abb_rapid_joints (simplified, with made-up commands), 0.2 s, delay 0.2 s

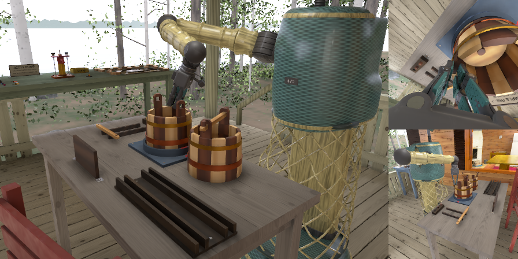R joints 114 64 63 137 -103 -96 -48, 547 -326 958, 17 -37 -91, 87 49 -3, 11. Torso joints 624. Base. Camera 1326 687 1271, -63 -71 -32, -75 66 1
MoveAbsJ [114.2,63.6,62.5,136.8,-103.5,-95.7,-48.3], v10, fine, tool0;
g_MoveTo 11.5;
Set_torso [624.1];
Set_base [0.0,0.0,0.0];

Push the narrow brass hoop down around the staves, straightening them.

MoveAbsJ [114.2,63.8,62.5,137.0,-103.9,-95.7,-48.2], v10, fine, tool0;
g_MoveTo 23.6;
